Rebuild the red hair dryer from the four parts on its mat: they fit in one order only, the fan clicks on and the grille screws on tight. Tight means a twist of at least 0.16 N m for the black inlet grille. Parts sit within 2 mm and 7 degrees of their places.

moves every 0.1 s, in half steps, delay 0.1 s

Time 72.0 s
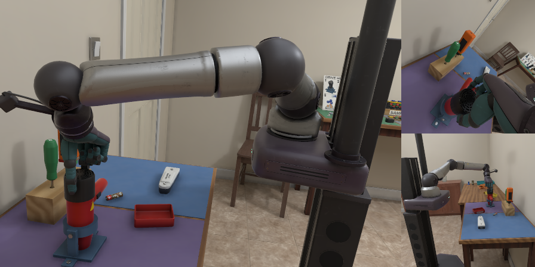C516 R444575399499600499490501599045t515505624i516586625m506545564r490542556l478542551e536509389

R503496500503348500500m500500506r500500503l501498505
R506498501501348502500t500501500m500500504r500500502l500500503
R506500501501350502500m500500503r500500502l500500502
R506500501502362503500r500500502l500500502
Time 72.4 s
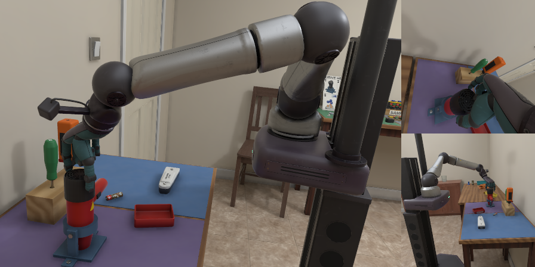C516 R444575399501600498421502561047t515504624i515589625m506543573r490540562l478539557e549491392

R503498498501378504500r500500502
R502496496501390504500r500500502e412396670
R501492494500400503500
R500490497500406503500e406448675
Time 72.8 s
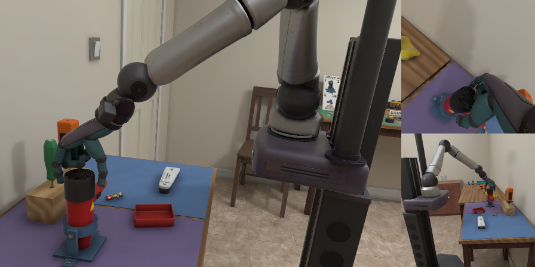C516 R444576400502600500400502496046t515505624i515589625m506543574r490540565l478539559e540470415

R500488497498410504500e411472671
R500488497497408502500e417492659
R500490497497400502500e415512653
R498488497497392502500
